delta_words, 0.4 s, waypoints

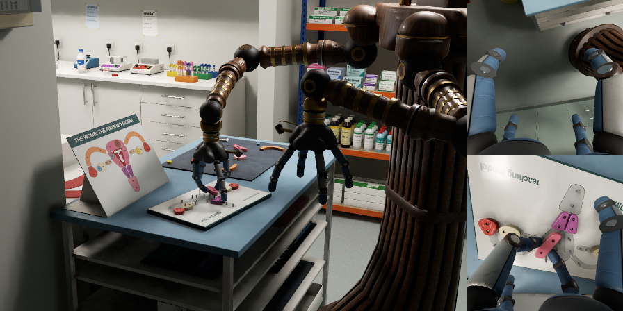R -75 721 2005, 0 100 0, -92 0 -39, 22, tips 0 -21 178, 125 0 172, 0 21 179, -125 0 173. L 221 540 1534, 0 100 0, -16 0 99, 195, tips 0 110 179, 110 0 179, 0 -110 179, -110 0 179. Base. Camera 774, 0 29 96, 100 -1 0

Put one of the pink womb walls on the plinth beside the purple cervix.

R down 1 away 1 close 15t500503499i501500500m500494497r500500500 L right 0 tipaway 0 B500500500
